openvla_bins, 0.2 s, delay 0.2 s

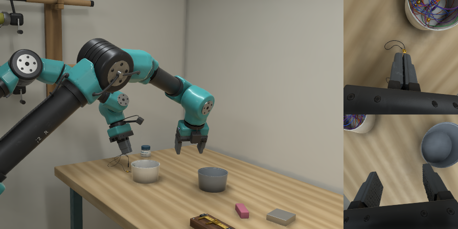R 59 115 1404, -14 82 56, 97 -1 26, 70. L -182 145 1652, 33 94 -3, -48 14 -87, 1. Camera 521, 3 -98 -17

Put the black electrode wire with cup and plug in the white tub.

128 128 128 128 128 128 189 128 126 128 128 128 128 7
